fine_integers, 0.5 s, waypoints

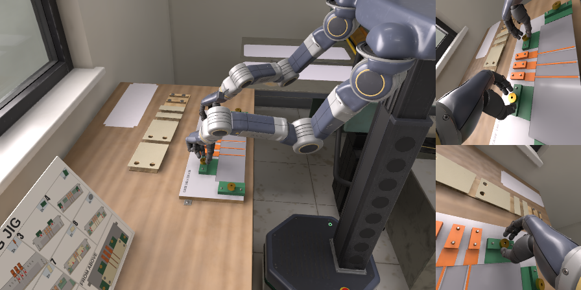R 520 -110 878, -1 0 -100, 92 -40 -1, 25, tips 14 26 124, 24 66 126, 5 67 125, -10 43 56, -22 41 51. L 518 115 879, 0 0 -100, -61 79 0, 26, tips 15 -25 123, 24 -67 125, 6 -66 125, -10 -43 56, -22 -42 51. Base. Camera 397 978 1578, 7 -80 -60, -100 -9 1
51978,-11042,87845,-26207,-17221,87,2527,1372,2645,12428,2416,6639,12592,468,6705,12484,-999,4276,5636,-2169,4146,5116,51823,11509,87864,10127,-29724,-40,2650,1489,-2531,12335,2359,-6739,12521,615,-6623,12491,-968,-4282,5625,-2195,-4168,5115,0,0,0

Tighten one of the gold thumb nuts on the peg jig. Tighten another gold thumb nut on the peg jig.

51916,-11203,87931,-15201,-27406,132,2729,1473,2540,12425,2415,6845,12585,570,6771,12474,-999,4076,6336,-2140,3970,5797,51813,11390,87989,23339,-21096,-82,2746,1533,-2568,12386,2353,-6860,12542,617,-6844,12471,-968,-4082,6325,-2051,-3880,5888,-11,-7,-4
